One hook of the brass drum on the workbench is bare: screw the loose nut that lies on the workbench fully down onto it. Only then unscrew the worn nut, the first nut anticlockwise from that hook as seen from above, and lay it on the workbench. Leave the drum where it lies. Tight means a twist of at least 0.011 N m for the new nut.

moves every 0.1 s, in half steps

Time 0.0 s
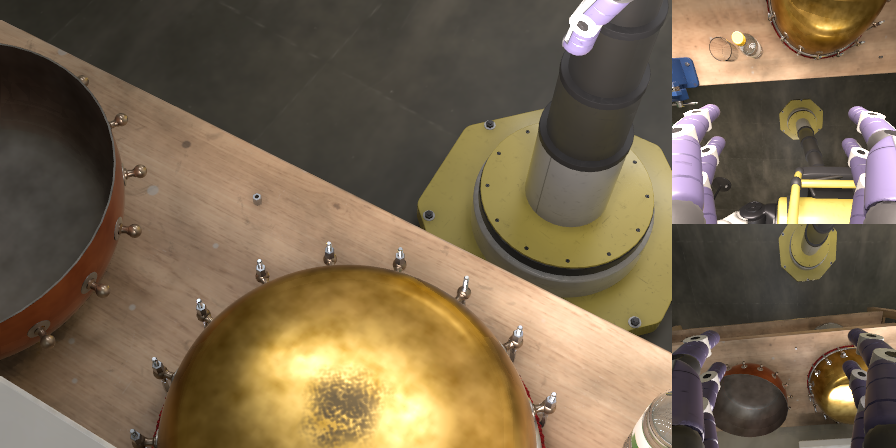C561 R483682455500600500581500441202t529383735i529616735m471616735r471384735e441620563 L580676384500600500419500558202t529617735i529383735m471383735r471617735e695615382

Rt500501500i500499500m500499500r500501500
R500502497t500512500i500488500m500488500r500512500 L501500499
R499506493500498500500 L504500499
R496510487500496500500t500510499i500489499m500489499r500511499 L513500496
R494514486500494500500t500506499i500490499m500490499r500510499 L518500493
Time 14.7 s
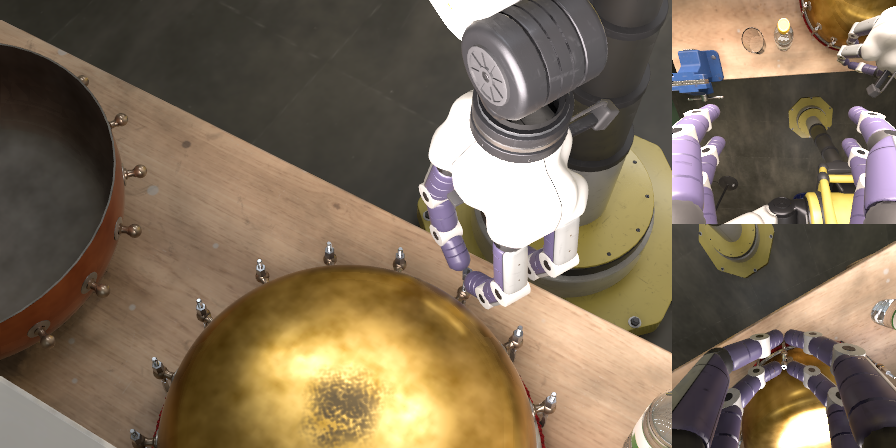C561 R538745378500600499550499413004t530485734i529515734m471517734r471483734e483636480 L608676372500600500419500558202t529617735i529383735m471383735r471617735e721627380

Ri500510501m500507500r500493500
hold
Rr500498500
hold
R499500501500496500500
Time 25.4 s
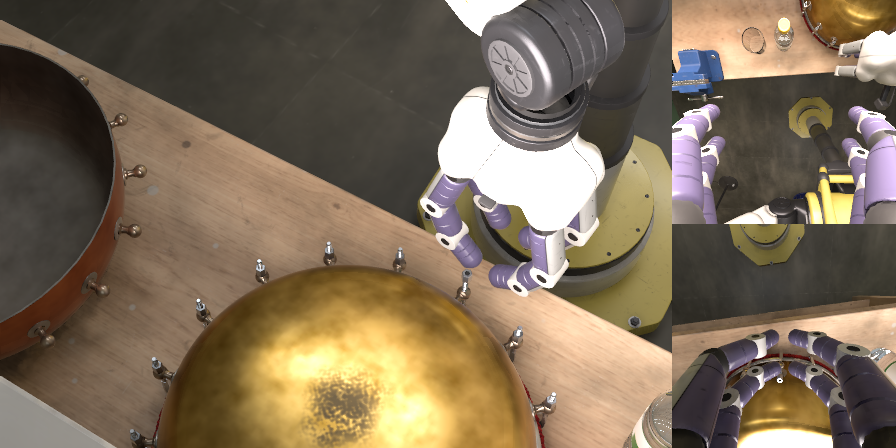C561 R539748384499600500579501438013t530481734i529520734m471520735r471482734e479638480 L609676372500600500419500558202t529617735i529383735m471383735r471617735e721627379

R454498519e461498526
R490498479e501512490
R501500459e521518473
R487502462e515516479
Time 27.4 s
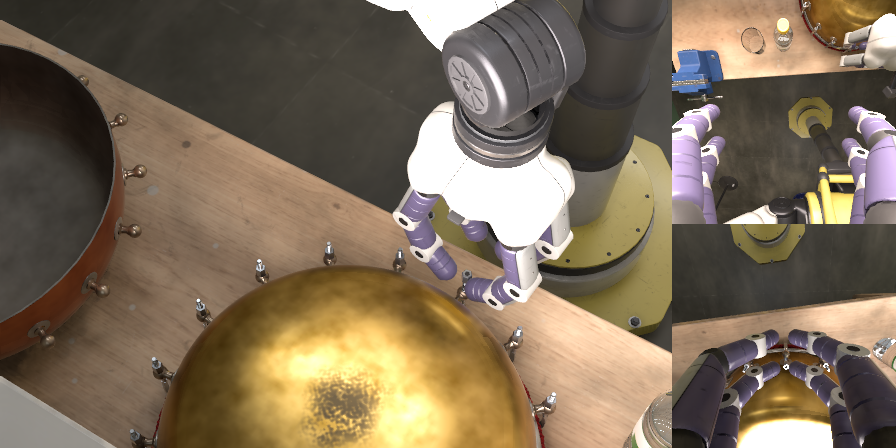C561 R535748379501600500579500438013t530480734i529520734m471520735r471480734e476641479 L608676373500600500419500559202t529617735i529383735m471383735r471617735e721627379

R524500498e513496496
R523500517e506488506
R524500515r500502500e507488504
R530500504e513494496
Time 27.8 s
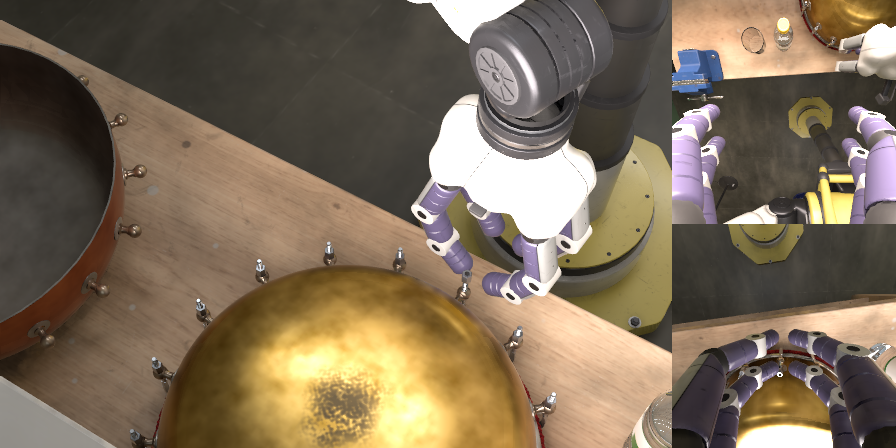C561 R540748381500600499579500438013t530480734i529520734m471520735r471478735e479640479 L608676373500600500419500558202t529617735i529383735m471383735r471617735e721627379

R528500500r500503499e514500491
R514502506r500504499e504498499
R472500529e471492524
R438500546r500501500e441488546
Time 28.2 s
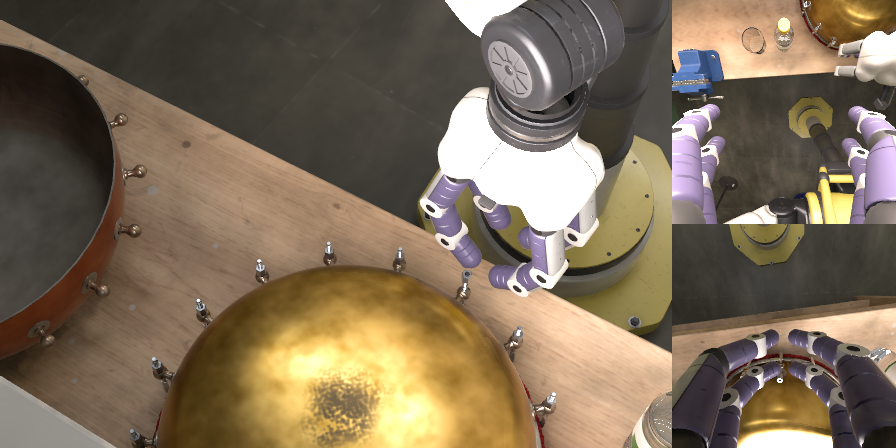C561 R539748384499600500579501438013t530481734i529520734m471520735r471481734e479638480 L609676372500600500419500558202t529617735i529383735m471383735r471617735e721627379

R454500519r500499500e461498526
R491498477e503512489
R501500459e519520472
R488500461e515516479
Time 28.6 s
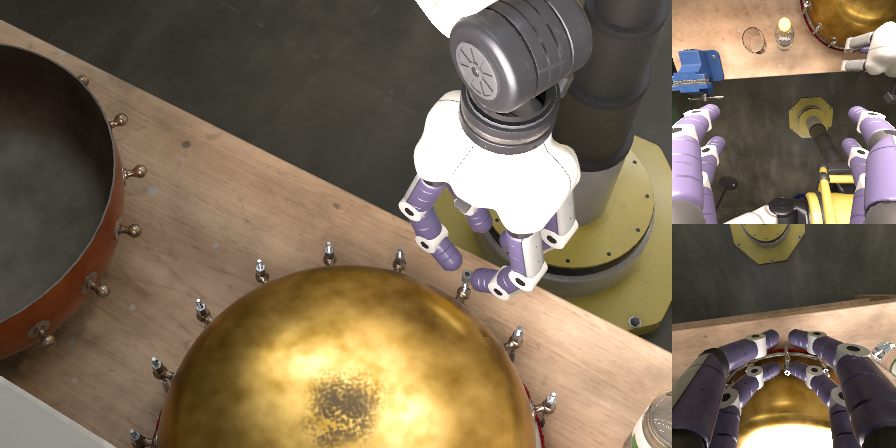C561 R535748381500600500579500439013t530480734i529520734m471521735r471481734e475640481 L609676372500600500419500558202t529617735i529383735m471383735r471617735e721627379

R493502473e515512481
R513500481e518506484
R524500498e513494496
R523500517e506486506
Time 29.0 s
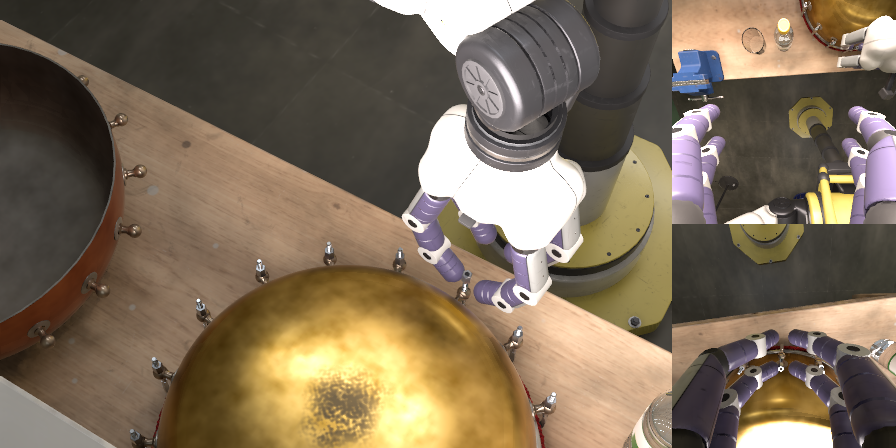C561 R537748379500600500579500438013t530480734i529520734m471520735r471478735e478641478 L608676372500600500419500559202t529617735i529383735m471383735r471617735e720627379

R524500515e507488504
R530500504e513496496
R528500500r500503499e514500491
R516500504e504500499
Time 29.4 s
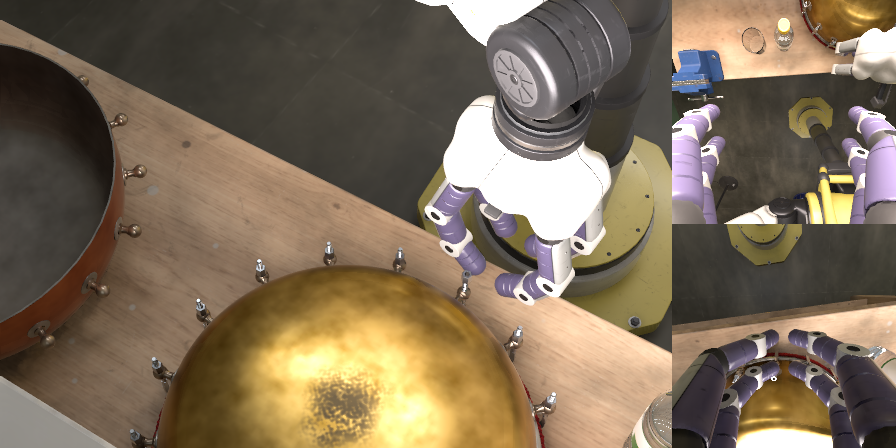C561 R543748381499600500579500438013t530480734i529520734m471520735r471480734e480640478 L608676372500600500419500558202t529617735i529383735m471383735r471617735e721627379

R472500529r500503500e469492526
R437502547r500500501e441488546
R452500520r500499500e461498526
R493498479r500499500e503512489
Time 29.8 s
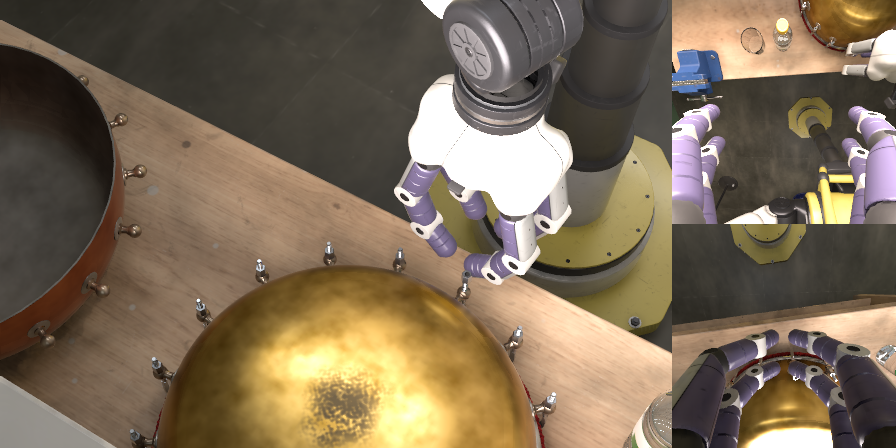C561 R535748386500600499579499438013t530480734i529520734m471520734r471481735e473638484 L608676373500600500419500559202t529617735i529383735m471383735r471617735e721627379

R502500458e519520472
R488500461e515516479
R493502473e514512483
R513500481e517504486
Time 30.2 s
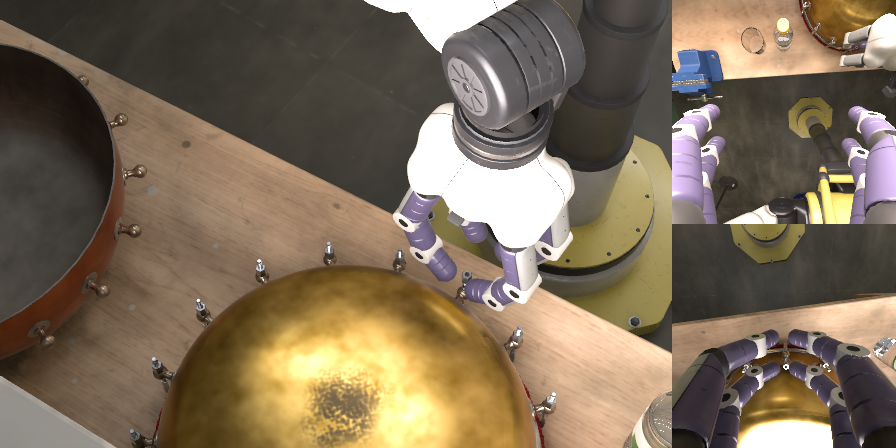C561 R535748379501600500579500438013t530480734i529520734m471520735r471480735e476642479 L608676373500600500419500559202t529617735i529383735m471383735r471617735e721627379

R523500500e513494496
R523500517e506488506
R526500517e507490504
R530498504e514494497
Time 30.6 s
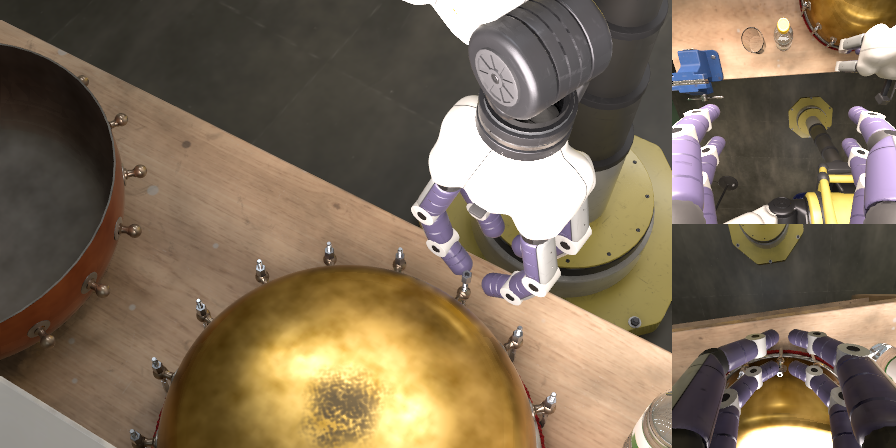C561 R540748381500600499579500438013t530480734i529520734m471520735r471478735e478640479 L608676373500600500419500559202t529617735i529383735m471383735r471617735e721627379

R528500500r500503499e515498493
R516502504e506498497
R473502530r500503499e469492523
R438500549r500501500e441488546
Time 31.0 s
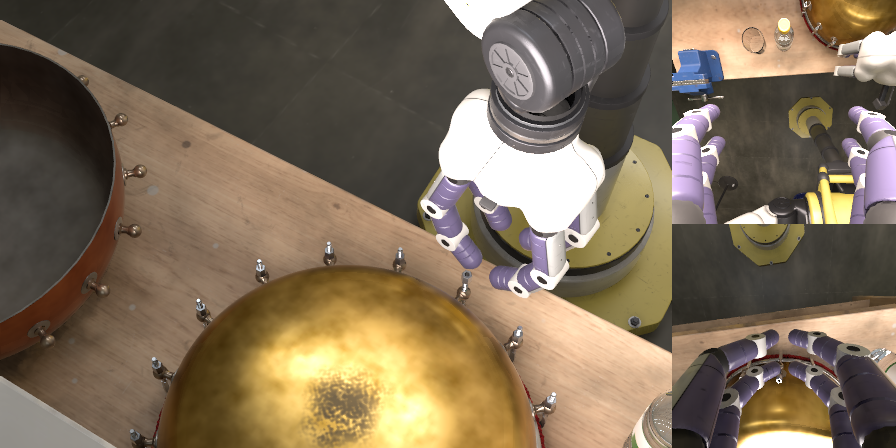C561 R539749385499600500579501438013t530481734i529520734m471520735r471481734e479639479 L609676372500600500419500558202t529617735i529383735m471383735r471617735e721627379

R452498520r500499500e459498527
R493498476e503514489
R502502458e519518472
R485502463e515516479
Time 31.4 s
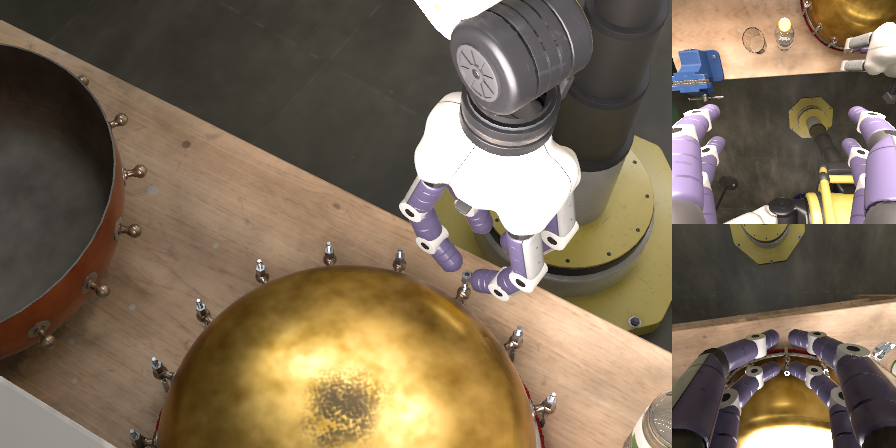C561 R536749381500600500579500439013t530480734i529520734m471520735r471480734e475640481 L609676372500600500419500558202t529617735i529383735m471383735r471617735e721627379

R490500482e508508489
R506500494e507502496
R513500498e507496499
Re504496499
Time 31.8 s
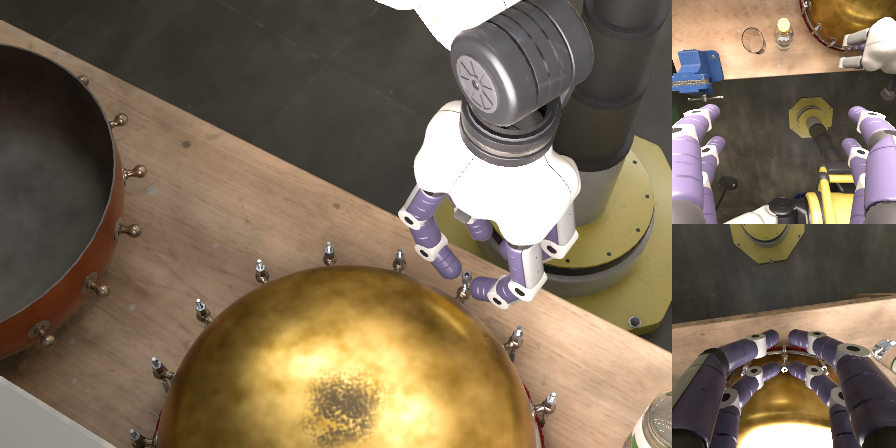C561 R536749380500600500579500438013t530480734i529520734m471520735r471480734e477641479 L608676372500600500419500559202t529617735i529383735m471383735r471617735e720627379

hold
hold
R500500492
R503500486
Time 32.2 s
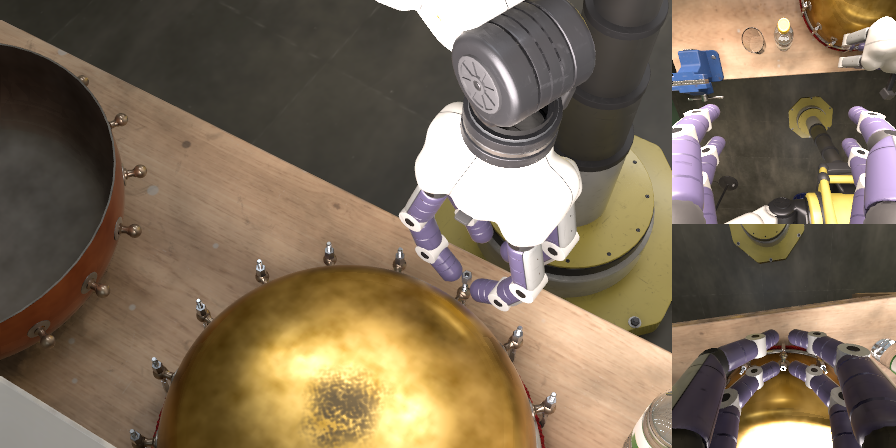C561 R536749379500600500579500438013t530480734i529520734m471520735r471480734e477641479 L608676372500600500419500558202t529617735i529383735m471383735r471617735e721627379

R510500498
R517500517
R526500517r500502500
R531500505e517492497
